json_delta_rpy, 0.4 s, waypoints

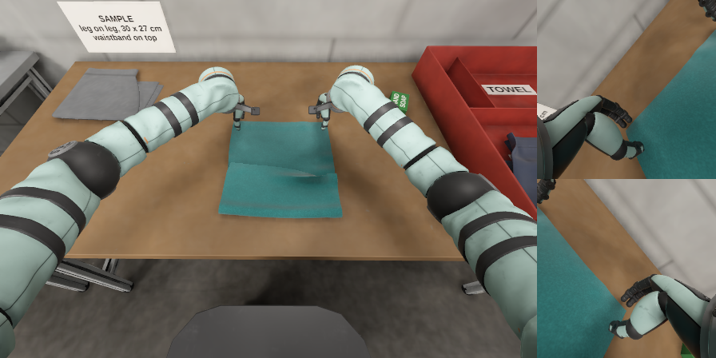R 675 -156 844, -1 0 -100, 100 7 -1, 35, tips 12 15 104, 18 63 106, 3 63 105. L 676 86 841, 0 0 -100, -100 7 0, 35, tips 12 -16 104, 18 -63 106, 3 -64 105. Base. Head 0 49. Camera 144 0 1343, 55 0 -84, 0 -100 0

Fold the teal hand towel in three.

{"right": {"position": {"x": 9.5, "y": 0.1, "z": -20.8}, "rotation": {"roll": -0.1, "pitch": -0.4, "yaw": 0.0}, "thumb": {"thumb_x": -0.1, "thumb_y": -0.3, "thumb_z": 0.2}, "index": {"index_x": 0.0, "index_y": -0.6, "index_z": -0.3}, "middle": {"middle_x": 0.0, "middle_y": 0.4, "middle_z": 0.0}}, "left": {"position": {"x": 8.0, "y": -0.2, "z": -17.3}, "rotation": {"roll": 0.0, "pitch": -0.3, "yaw": 0.0}, "thumb": {"thumb_x": 0.1, "thumb_y": 0.3, "thumb_z": 0.0}, "index": {"index_x": 0.0, "index_y": -0.2, "index_z": 0.0}, "middle": {"middle_x": 0.0, "middle_y": -0.1, "middle_z": 0.4}}, "base": {"forward": 0.0, "left": -0.2, "turn_left": 0.0}, "head": {"pan": 0.1, "tilt": -0.1}}
